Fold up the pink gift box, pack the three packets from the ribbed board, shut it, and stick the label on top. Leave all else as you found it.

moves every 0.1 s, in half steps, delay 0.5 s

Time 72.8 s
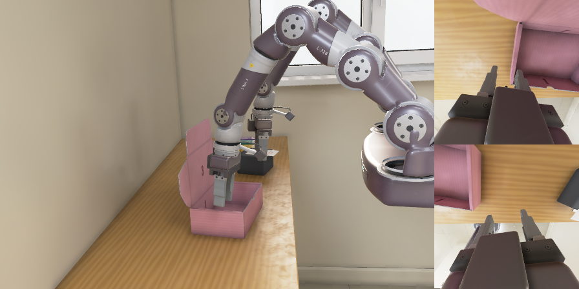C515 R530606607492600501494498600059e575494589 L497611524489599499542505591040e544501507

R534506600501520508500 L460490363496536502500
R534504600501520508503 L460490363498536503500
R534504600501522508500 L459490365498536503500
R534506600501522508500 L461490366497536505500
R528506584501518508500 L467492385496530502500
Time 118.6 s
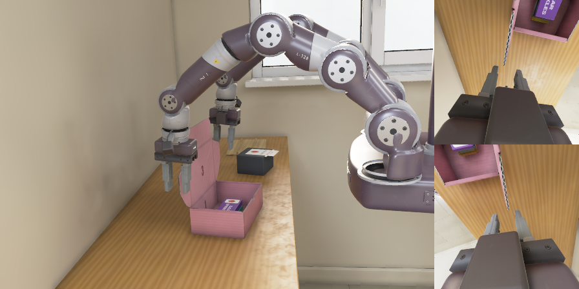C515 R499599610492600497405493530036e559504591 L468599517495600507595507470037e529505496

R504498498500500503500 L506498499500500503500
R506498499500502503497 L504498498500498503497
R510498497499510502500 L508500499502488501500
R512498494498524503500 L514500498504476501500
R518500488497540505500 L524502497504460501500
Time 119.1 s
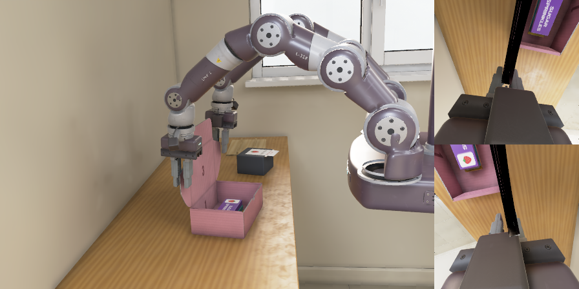C515 R496599600491600498405492530008e558504586 L471599526495600507595507469007e530505501

R523500485495552504500 L528502498504448501500
R526502481493556503500 L532502500507442500500
R522502479493558503500 L531502505507442500500
R519502477493558503500 L531502508506442499500
R516500474493558503500 L531502512506442499500
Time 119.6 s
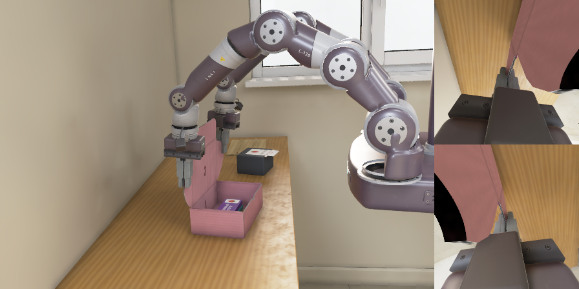C515 R498599600489599498410490542006e559502585 L472599526492599508598509481006e531503500

R514500473493556503500 L528502515506442499500
R513500472493556503500 L526502516507442497500
R509500470493556503500 L524500517507442497500
R508500469493556503500 L522500521507442497500
R503500468493556503500 L521500522506442499500
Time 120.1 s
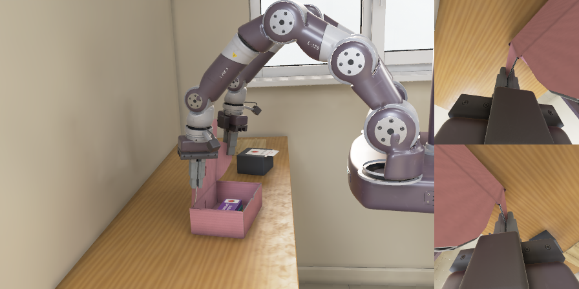C515 R503600595486599500442491581006e564498583 L480600526488599508594509532006e537499500

R502500470493558503500 L518500523506442499500
R499500470493558503500 L514500525507442497500
R497500470492554504500 L514500525507444497500
R500502473494544508500 L515504520508454503500
R508508479500532514500 L518508513509468511500
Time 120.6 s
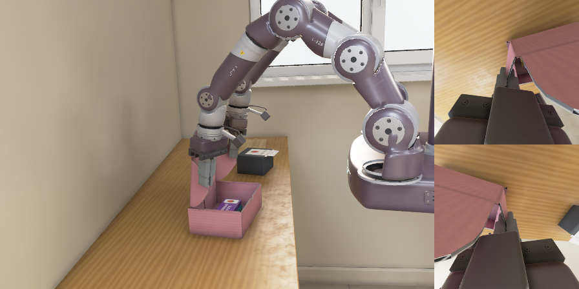C515 R506600590485599503485495599006e565496578 L485600529486599507569505572006e541497502

R515514486505514521500 L519514501508484520500
R520520492509500526500 L520520492506498526500
R522522496510492527500 L520522490505508528500
R522520496510488524500 L519520491504514525500
R518518496507488517500 L515516493503514520500
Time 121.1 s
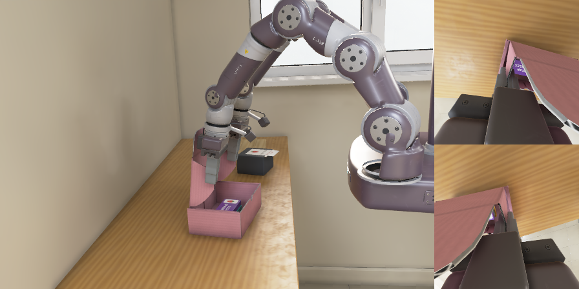C515 R505601582482598506537501593006e566495574 L489601536482598505523499597006e543496505

R515514496506490512500 L513514495501510516500
R510510497 L508508496
hold
hold
L497502498500504500520
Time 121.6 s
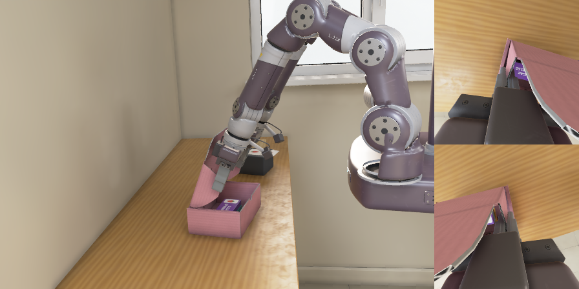C515 R510606581460591513535502594007e573496571 L493606534461591512525498597006e551497504

L498498496500506500500
L507480493
L521458491
L534436490497502500500
L539422494496506499510
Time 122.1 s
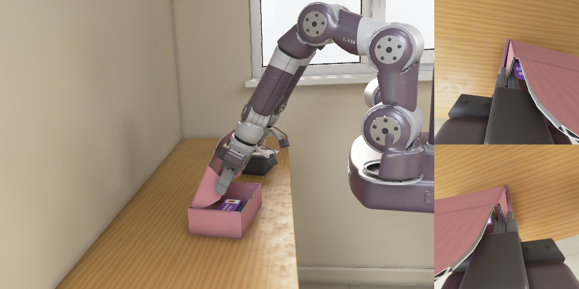C515 R511607581456589513532501595006e580501571 L495607533457589514528499596009e556501501

L539410504489518495500
L538404515483530493509
L536402526478538489500
L531404532477544488513
L511426543475556490500
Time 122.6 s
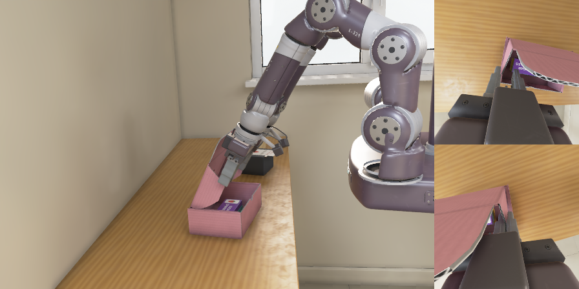C515 R511607581456589513532501595006e579501571 L499597532457589514531500595036e560494498

L484450553474568491511
L464468558473572493500
L458478556476570495500
L459492547481558499500
L462504536488544499500
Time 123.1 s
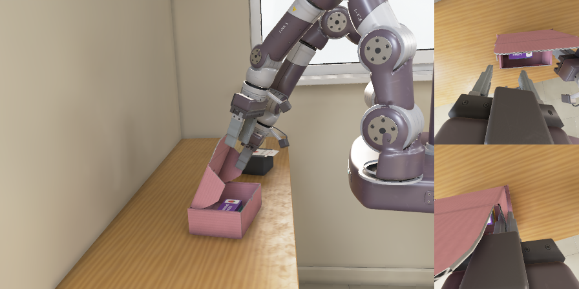C515 R511607581456589513532501595006e579501571 L507573537466594511559512580058e570479494

L471512523493528500500
L482516512497514500500
L495514504499506502500
L504512498
hold
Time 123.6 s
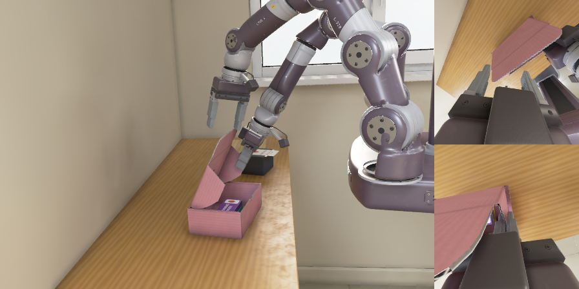C515 R511607581456589513531501595006e579500571 L498567551476597507593520531069e561483503

L503506500
R502502501501500498500
hold
hold
R503502500498502499519
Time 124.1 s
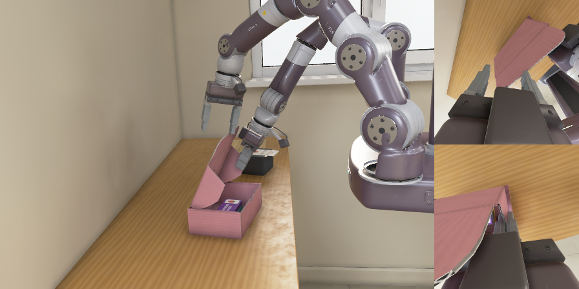C515 R511607581456589513531501595006e579501571 L495570553478597508596521520069e556486506

R507500500498504499500
R516488499
R523470495
R536456498502498497500
R543454509505494493510
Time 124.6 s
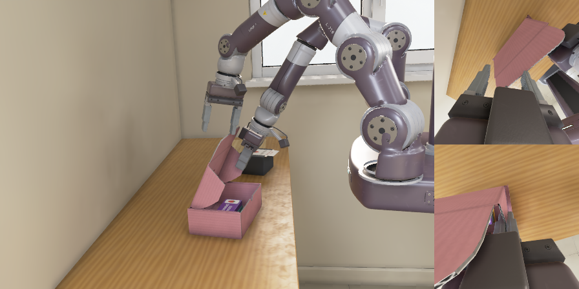C515 R511607581456589514531501595006e580501571 L495570553478597508596520520069e556486506

R537470544508484486500e488444521 Le499502502
R524492576512472479509
R501510577514464478500
R482516563514460480500
R467516550513456485508
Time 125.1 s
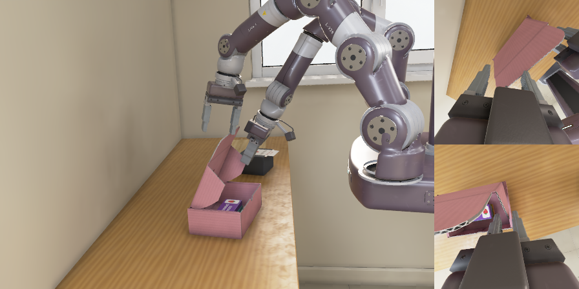C515 R517601581457589515532500595035e584496570 L495570553478597508596520520069e556486506

R452512537511448488500
R438510525509442491500
R428514518509436491508
R415520513509428491500
R404524500509424494508
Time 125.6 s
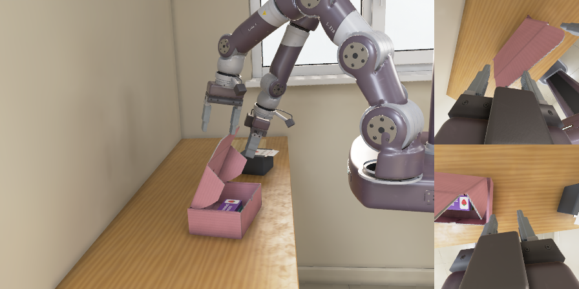C515 R518600596468594513503487599052e575487579 L495570553478597508596520520069e556486506

R395528474506426499500
R394530449502432504508
R395532434498436506500
R404532429497444508503
R424532421493460510500
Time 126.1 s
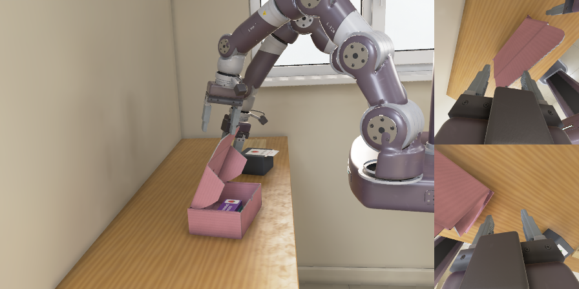C515 R500605602472596502448483583068e563497586 L495570553478597508596520520069e556486506

R445532412489476509500
R464530406484488508500
R476528409485496507500
R485522428488500506500
R492516450492500504500
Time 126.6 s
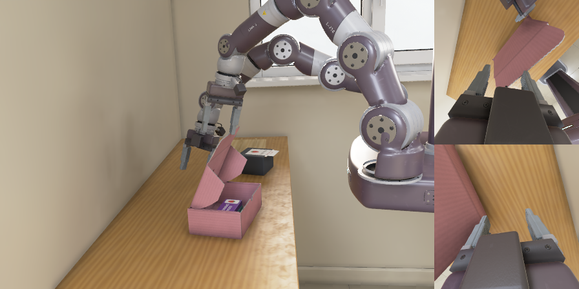C515 R473614587473595486412481543079e547518585 L495570553478597508596520520069e556486506

R497506476495500504500
hold
hold
hold
R508500496 L506508499500498503500
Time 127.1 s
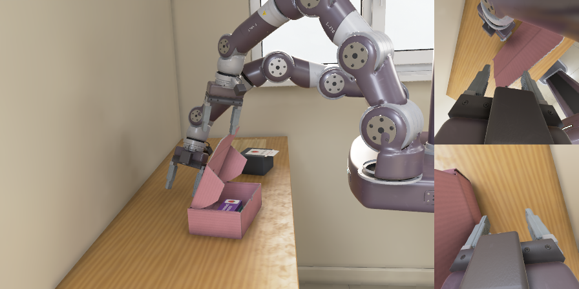C515 R465621566469591473410481538079e541529577 L495570553478597508596520520069e556486506

R511500491 L512512497
R511498491500498500500 L523524492499498502500
R509498494 L530536492497502500500
L531550498493520500500
L527556504490540497500
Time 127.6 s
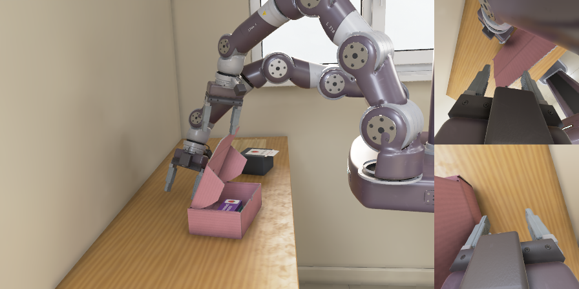C515 R465621565468590472410480538079e541529576 L495570553478597508596520520069e556486506

L516558512485554497500
L512556514485558497500
L509554511488546496500
L509558504492530494500
L510562500496514495500
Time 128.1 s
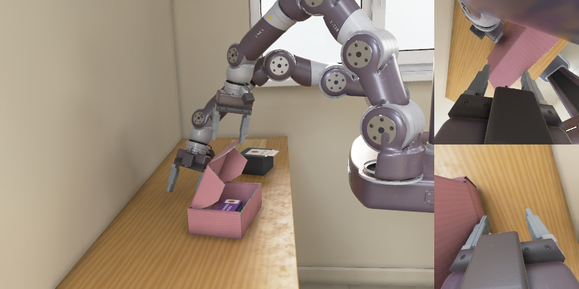C515 R467621563468590472410480538079e541528575 L502578552479598507597520510070e558485506

L512568497497506493500
L504568498499502494500
R500500500 L497562500499500494500
L494554501
L496548499
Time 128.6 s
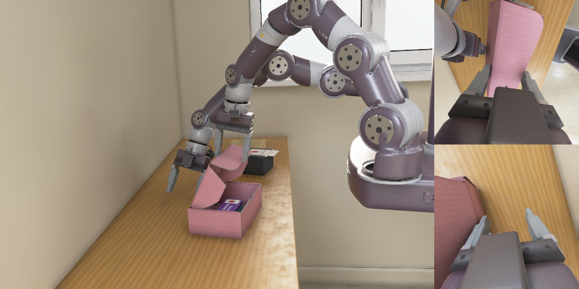C515 R467621563468591472409480538079e541527575 L504591555485599504594515471070e553491512

L498544499
L500544497500498500508
L501540498498498496500
L504536498497500493511
L510544497495500487500
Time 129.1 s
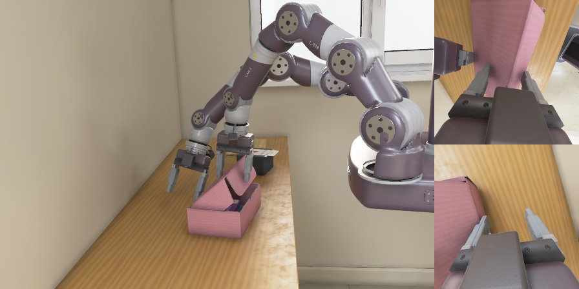C515 R467621563468591472409480538079e541528575 L504607554490599503594510469070e546499518

L507532497494498484500
L505524496494498484500
L504518498495500487500
hold
hold
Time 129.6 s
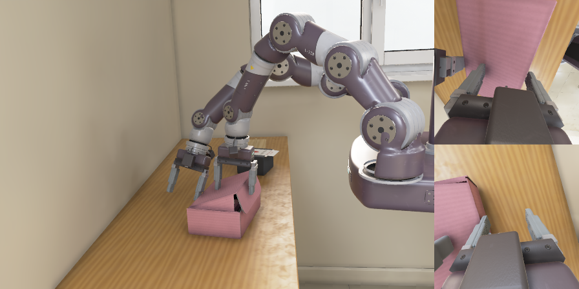C515 R467621563468590472410480537079e541528575 L505616554493600502595508469090e543505521

hold
L504498498500500497500
L504482498502500501495
L504456498503500507500
L504434498503500512496
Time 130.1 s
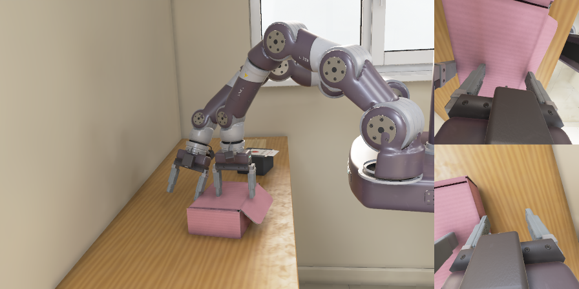C515 R467621563468590472410480537079e541528575 L506619554501600499595498469089e539509522

L504422498503500512500
L503418500503500512496
L497418500503500512500
L494420501503500512496
L492422501503500512500
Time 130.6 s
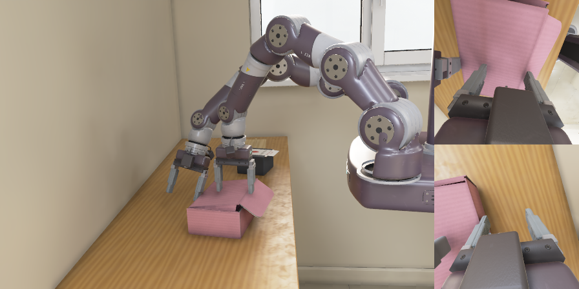C515 R467622563469591472409480538079e541528575 L506613554498600501595502469080e542506521

L490426503503500512500
L493438503502500511500
L494450501503500510500
L497472500
L500490500
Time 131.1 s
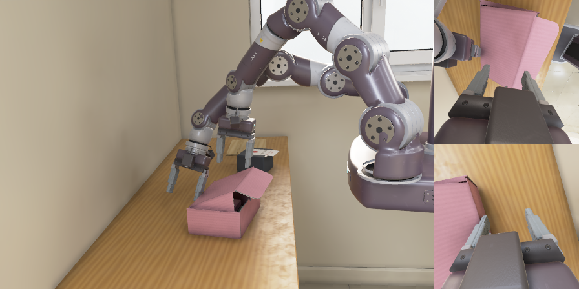C515 R467622563468591472409480538079e541527575 L505592554486599505594515469072e552493513

hold
hold
L519512494500500503505
L535528488501500506515
L550542484501500508500
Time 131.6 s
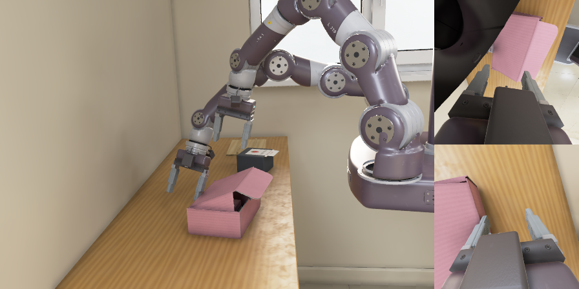C515 R467621563468591472409480538079e541527575 L503580555479597507593523470072e558487508

L559550483503500510507
L557556482503500510500
L548558485503500510500
L531562490503500510500
L515564496504500508500
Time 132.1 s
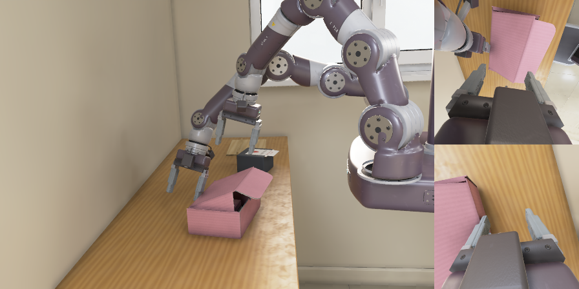C515 R467622563468591472409480538079e541527575 L507584553476597507592525470087e559486508

L506562499503500507500e484540526
L500552500503500507500
L496536502
L490518503
L489504502
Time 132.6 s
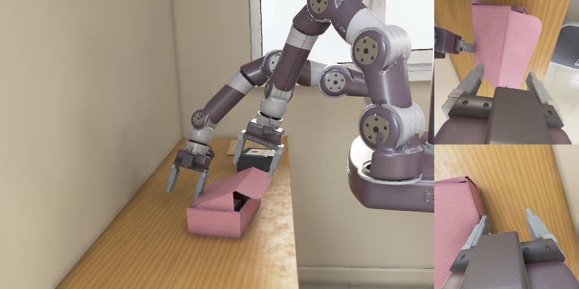C515 R467621563468591472409480538079e541528575 L519600550468594510589534470094e564488510

L489496502501500498500
L490488503501500496500
L488480503497500493500
L485474504496500492500
L482472504497500490500
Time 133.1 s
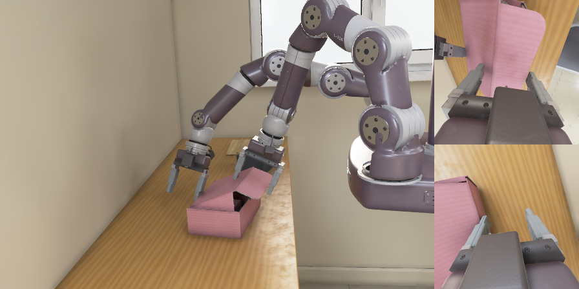C515 R467621563468591472409480538079e541528575 L517611550465593511588537471094e561497514

L481476506497500490500
L478482506497500490500
L477492508497500490500
L474502509497500493500
L474514509498500496500
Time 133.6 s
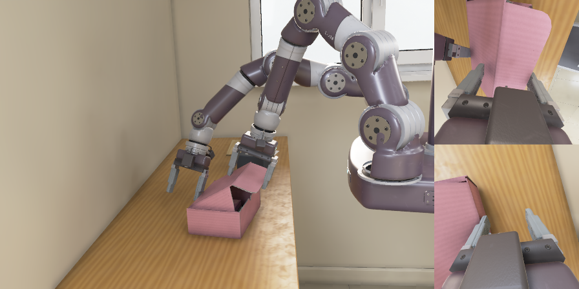C515 R467622563468590472410480538079e541528575 L514606552470595510590532470094e557494515

L475520507500500497500
L477522508500500497500
L477520508500500497500
L480516508500500497500
L485510504500500497500
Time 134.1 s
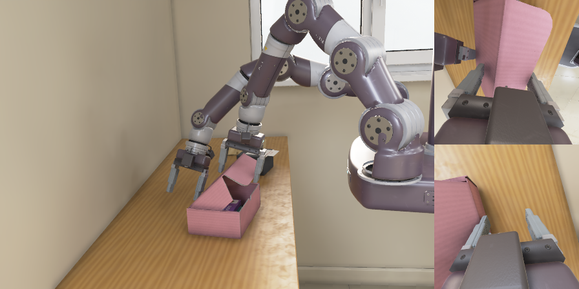C515 R467621563468591472409480538079e541528575 L508604553477597507592524469094e552494516

R503500500500500500500 L492504501
L497500500
hold
hold
L510488497503500507500
